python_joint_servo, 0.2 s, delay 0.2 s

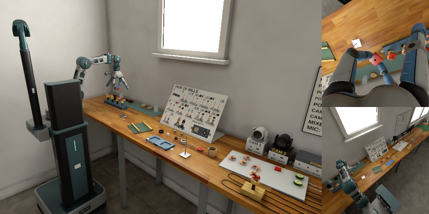R joints 98 -1 13 81 6 86 -33, -22 -544 1099, -1 0 -100, 33 -94 0, 28, tips 0 -24 157, 116 0 145, 0 23 156, -111 0 148. Torso joints 586. Base. Camera -1565 560 1558, 63 -70 -33, -74 -67 2
arm.servo_j([1.715, -0.015, 0.235, 1.406, 0.100, 1.500, -0.570])
arm.gripper.move(0.028)
arm.move_thumb(0.000, -0.024, 0.157)
arm.move_index(0.116, 0.000, 0.145)
arm.move_middle(0.000, 0.023, 0.156)
arm.move_ring(-0.111, 0.000, 0.148)
torso.move(0.586)
base.move(0.000, 0.000, 0.000)

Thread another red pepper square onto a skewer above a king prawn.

arm.servo_j([1.717, -0.012, 0.235, 1.405, 0.091, 1.500, -0.564])
arm.gripper.move(0.013)
arm.move_thumb(0.000, -0.021, 0.156)
arm.move_index(0.117, 0.000, 0.145)
arm.move_middle(0.000, 0.020, 0.155)
base.move(0.074, 0.000, 0.001)
